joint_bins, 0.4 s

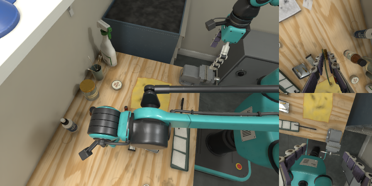R joints -10 0 104 0 90 10, 445 -106 1061, 0 0 -100, 0 -100 0, 116. L joints 10 56 101 2 83 65, 766 301 925, 12 -1 -99, 96 -26 12, 15. Torso joints 98. Camera 650 376 1498, 9 -47 -88, -97 -26 4

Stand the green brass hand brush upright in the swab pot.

128 128 128 128 128 128 255 115 89 133 122 87 104 0 128
